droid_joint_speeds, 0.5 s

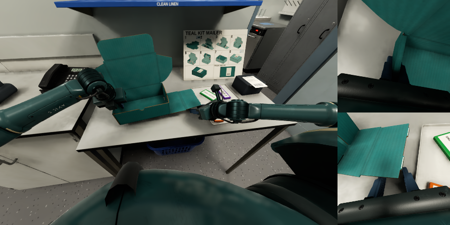R joints 65 82 -89 133 -157 39 64, 453 -266 25, 76 23 -61, 30 -96 0, 40. L joints 75 31 -75 99 -123 82 63, 549 86 51, 44 -11 -89, -6 -99 9, 9. Torso joints 307. Base. Head -17 46. Camera 107 -23 416, 66 -20 -72, -29 -96 0

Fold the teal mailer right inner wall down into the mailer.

[0.24, -0.09, 0.22, 0.12, 0.54, 0.40, -0.20, 0.64, -0.03, -0.07, -0.10, -0.04, -0.13, 0.03, 0.03, 0.94, 0.000, 0.000, 0.000, 0.000, 0.00, 0.00]
